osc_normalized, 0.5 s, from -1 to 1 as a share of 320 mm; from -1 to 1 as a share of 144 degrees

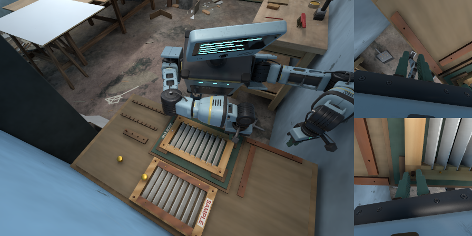R 437 126 937, 0 0 -100, -5 -100 0, 14. L 453 379 980, 0 0 -100, 35 -94 0, 20. Base. Camera 832 -50 1675, -54 -14 -83, -17 98 -6

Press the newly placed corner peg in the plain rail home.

[-0.002, 0.001, 0.014, 0.000, 0.000, 0.000, 0.74, 0.000, 0.000, 0.000, 0.000, 0.000, 0.000, 0.64, 0.000, 0.000, 0.000]
